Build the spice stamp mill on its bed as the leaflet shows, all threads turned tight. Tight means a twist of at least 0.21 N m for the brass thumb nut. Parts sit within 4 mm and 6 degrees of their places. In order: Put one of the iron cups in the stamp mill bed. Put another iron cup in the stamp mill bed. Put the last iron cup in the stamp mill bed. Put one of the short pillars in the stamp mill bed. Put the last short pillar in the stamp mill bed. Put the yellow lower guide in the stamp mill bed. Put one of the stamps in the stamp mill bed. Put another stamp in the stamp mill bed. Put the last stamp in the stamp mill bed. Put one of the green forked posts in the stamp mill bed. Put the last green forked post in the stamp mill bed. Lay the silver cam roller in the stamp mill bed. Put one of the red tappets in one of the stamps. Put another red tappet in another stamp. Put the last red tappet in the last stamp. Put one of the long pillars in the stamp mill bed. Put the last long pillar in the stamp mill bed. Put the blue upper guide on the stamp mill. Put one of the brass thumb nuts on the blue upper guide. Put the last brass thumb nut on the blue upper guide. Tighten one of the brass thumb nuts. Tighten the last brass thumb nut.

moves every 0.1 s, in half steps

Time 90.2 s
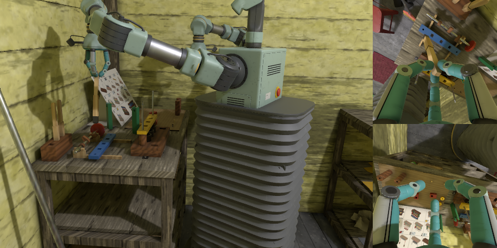C517 R516550660500600500464500407042t500471646i526515646m475515647e579507687 L416542547500600499417501556010t500514646i509495645m488493646e448504488

L611496539504624475500i490506494m514513491
L611496539510624476500
L611496539512624476500
L611498539518624474500m514514490
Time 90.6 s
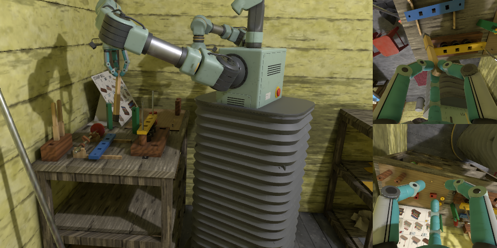C517 R516550660500600500464500407042t500471646i526515646m475515647e579507687 L435542554514599498479505598010t500514646i509495645m488493647e448502490

L611500539522622474500
L609508540526618473500
L600516535526608477500
L576532525520574484500
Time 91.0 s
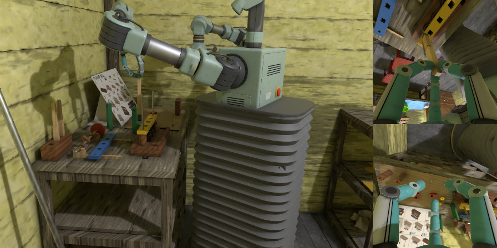C517 R516550660500600500464500407042t500471646i526515646m475515647e579507687 L454544561527596498546489588010t500514646i509495645m488494646e447503494

L548540516
L523534506503510495500i491505495m514514489
hold
hold
